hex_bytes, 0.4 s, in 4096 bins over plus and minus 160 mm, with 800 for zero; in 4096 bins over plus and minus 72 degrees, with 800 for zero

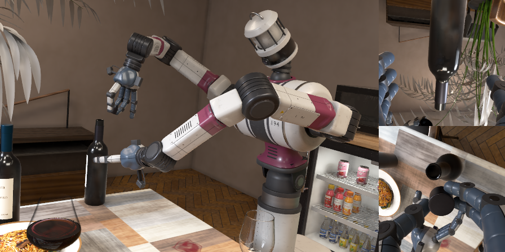R -235 200 1341, -28 95 -15, 42 26 87, 24, tips 0 -22 144, 23 12 146, 0 20 147, -23 81 144. L -205 349 1264, -66 26 71, -73 1 -68, 118, tips 0 69 145, 23 -67 146, 0 -67 146, -23 -67 146. Camera 540, 2 17 99, 99 -10 0

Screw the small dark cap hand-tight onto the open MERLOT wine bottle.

81D80F809800800800EC18007A783380083F82680084D8268007EF8088058048237F47FB8000F4800800800800800800800800800800800800
